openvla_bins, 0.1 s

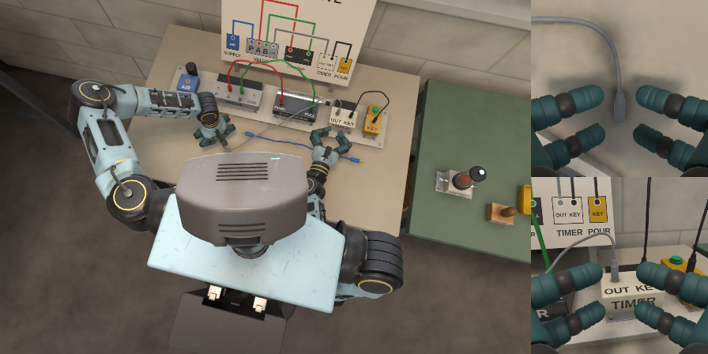R 227 -156 1118, 37 -89 26, 93 36 -10, 23, tips 19 -19 109, 19 20 109, -19 20 109, -19 -20 109. L -171 -140 1190, 0 28 96, -85 51 -14, 22, tips 19 19 109, 19 -19 109, -19 -19 109, -19 19 109. Base. Camera 1136, 0 -27 -96

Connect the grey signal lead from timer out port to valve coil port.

128 128 128 128 128 128 52 128 128 128 128 128 128 128 128 128 128 128 128 128 130 133 128 128 128 51 128 128 128 128 128 128 128 128 128 128 128 128 128 128 128
